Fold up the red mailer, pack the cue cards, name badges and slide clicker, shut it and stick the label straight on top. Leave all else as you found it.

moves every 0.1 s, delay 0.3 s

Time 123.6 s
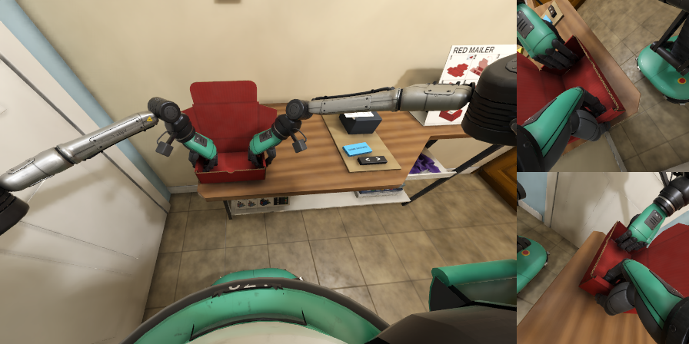C554 R502613341506600501400506492004t515536623i520554624m504555624r488556620l472556609e586528303 L453614338468595498406468493006t514463624i520444625m504442624r488443620l472443609e395555275 E494549

R501499500 B523440498
R500499500500500500500t503526489m500494497r500498500 B522442498
B520448499
Lt502471487m500501500 B517456499
B513466499
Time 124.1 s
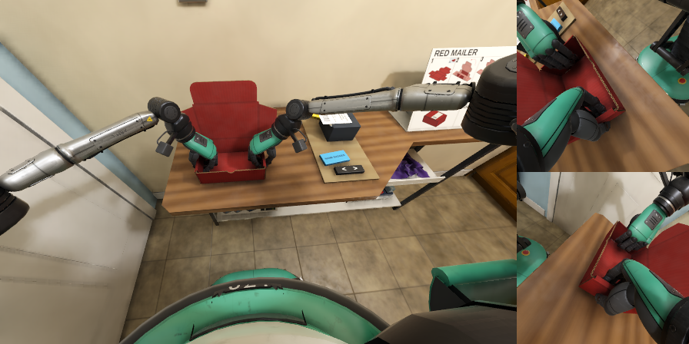C554 R501614341506600501400506492004t515536623i520554624m504555624r488556620l472556609e584528302 L452614337467594498406467493006t514463624i520444625m504442624r488443620l472443609e393555274 E494549

Rr500497499 B508478499
hold
hold
hold
hold
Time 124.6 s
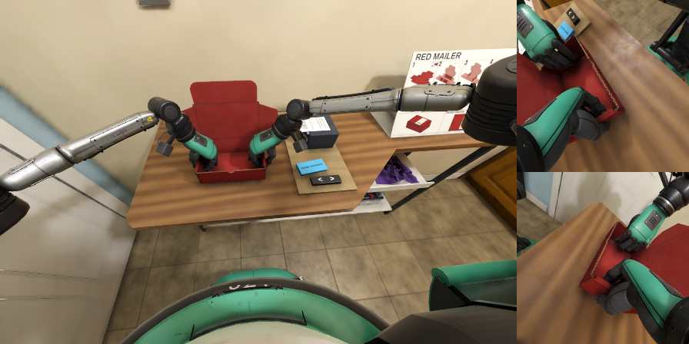C554 R501614341505600501400505492004t515536623i520554624m504555623r488556621l472556609e584528301 L452614337467594498406467493006t514463624i520444625m504442624r488443620l472443609e393554274 E494549

hold
hold
hold
hold
hold
